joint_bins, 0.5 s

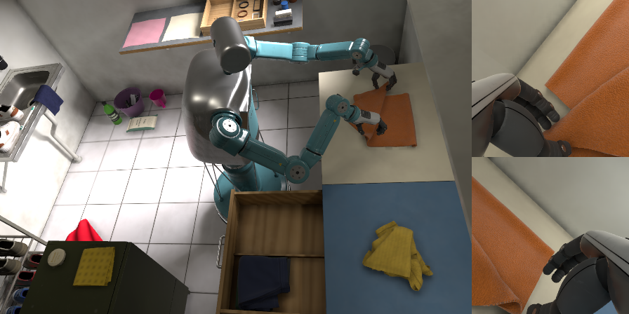R joints 65 18 -39 98 19 -96 41, 635 -136 907, 10 0 -100, 99 -4 10, 43, tips 15 18 124, 21 76 125, 4 76 125. L joints 74 13 -39 61 35 -71 11, 722 151 850, 1 0 -100, -97 26 -1, 28, tips 15 -25 125, 21 -68 126, 4 -68 126. Torso joints 205. Base. Camera 462 -1066 2121, -24 56 -79, 97 8 -24

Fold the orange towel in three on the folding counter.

128 128 128 128 128 128 128 115 128 128 128 128 128 128 128 128 128 125 127 128 125 127 133 127 76 128 128 128 128 128 128 128 128 128 128 128 128 128
